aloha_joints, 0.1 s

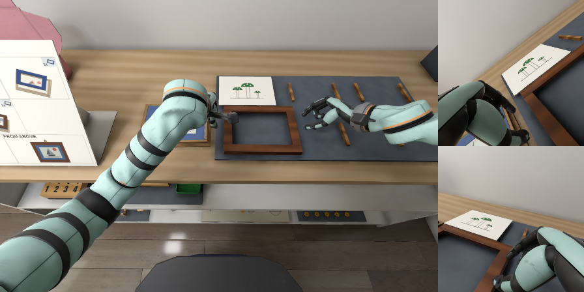R joints 89 89 -104 115 12 -8 134, 529 -241 824, 4 63 -78, 100 -2 4, 17, tips 13 19 105, 13 60 106, 5 36 63. L joints 49 13 -30 111 49 -119 93, 531 9 828, 4 -20 -98, -100 0 -4, 18, tips 13 -18 104, 13 -61 105, 5 -37 61. Torso joints 159. Base. Head 0 46. Camera 193 -2 1255, 51 0 -86, 0 -100 0
[0.857, 0.222, -0.520, 1.937, 0.862, -2.083, 1.615, 0.22, 0.013, -0.018, 0.104, 0.013, -0.061, 0.105, 0.005, -0.037, 0.061, 1.549, 1.553, -1.817, 2.014, 0.203, -0.133, 2.337, 0.21, 0.013, 0.019, 0.105, 0.013, 0.060, 0.106, 0.005, 0.036, 0.063, 0.159, 0.000, 0.000, 0.000, 0.000, 0.798]

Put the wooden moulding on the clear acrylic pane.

[0.859, 0.237, -0.571, 1.901, 0.832, -2.019, 1.627, 0.22, 0.013, -0.018, 0.104, 0.013, -0.061, 0.105, 0.005, -0.036, 0.061, 1.457, 1.539, -1.758, 1.965, 0.165, -0.084, 2.327, 0.21, 0.013, 0.019, 0.105, 0.013, 0.060, 0.106, 0.004, 0.036, 0.062, 0.159, 0.000, 0.000, 0.000, 0.001, 0.798]
